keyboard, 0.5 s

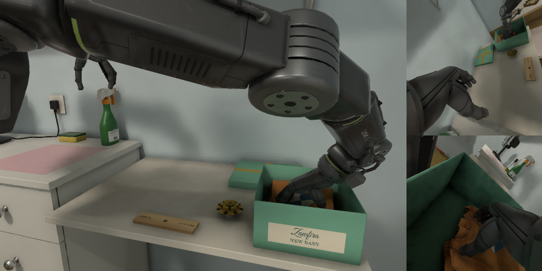R 209 303 499, 0 100 0, -87 0 50, 67, tips 12 0 104, 18 80 105, 3 79 105, -11 80 103, -23 79 90. L -283 13 675, 0 100 0, -92 0 -38, 59, tips 12 -3 105, 18 -75 106, 3 -75 105, -11 -76 103, -23 -77 91. Base. Camera 326, 0 22 97, 100 2 0

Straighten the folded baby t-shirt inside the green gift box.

R> a1 r1 s6 q1 z3 thumb 0 -3 0 index -1 1 1 middle 0 2 1 ring 0 1 -1 little -1 1 0
